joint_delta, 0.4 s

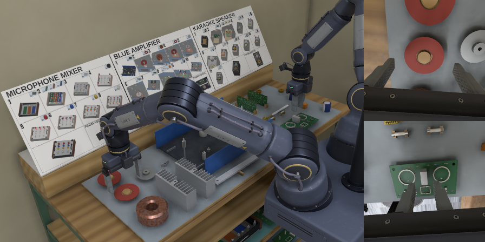R joints 1 21 -14 121 -25 37 7, 367 -290 937, 0 0 -100, -1 -100 0, 31. L joints 36 45 18 73 -36 60 -7, 522 449 913, 0 0 -100, -1 -100 0, 102. Torso joints 563. Base. Camera -377 949 1730, 65 -55 -51, -67 -74 -6

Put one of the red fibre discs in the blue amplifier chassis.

R501499500499500501499500 L501506498501498494501500 B500500500
